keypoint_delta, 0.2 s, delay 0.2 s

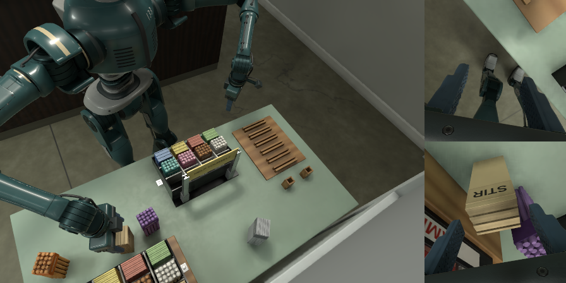R -187 812 188, 24 97 5, -18 0 98, 76. L 171 837 749, 0 100 1, -39 1 -92, 60. Base. Camera 957, 9 83 54, 99 -10 0

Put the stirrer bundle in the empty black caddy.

R499518501501500499501501499 L500500500 B500500500
